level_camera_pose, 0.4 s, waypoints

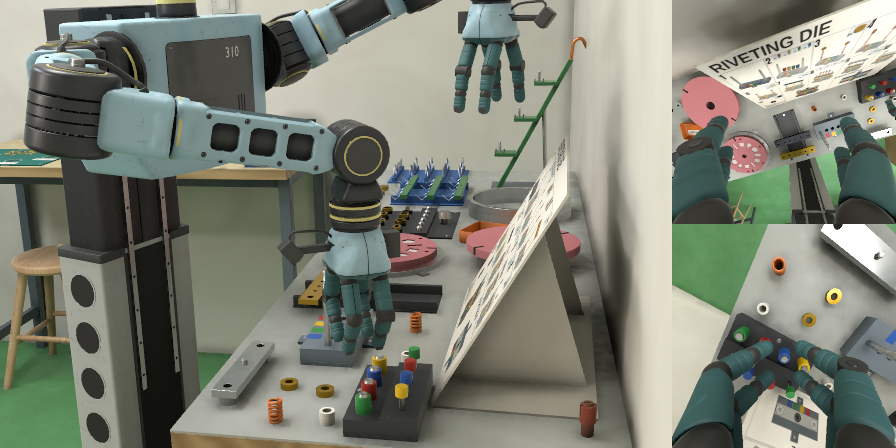R 12 392 970, -1 100 0, -31 0 95, 21, tips 19 -19 131, 19 19 131, -19 19 131, -19 -19 131. L 218 153 1262, 0 100 0, -54 0 -84, 112, tips 19 66 131, 19 -66 131, -19 -66 131, -19 66 131. Base. Camera 1302, -1 25 97, 100 4 0
R503598493499600500469500595021t500500500i500500500m500500500r500500500 L554538566500600500446500416112t500500500i500500500m500500500r500500500 B500500500

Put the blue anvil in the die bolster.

R503600493499600500469500595024t500499501i500502501m500502501r500498501 L554538565
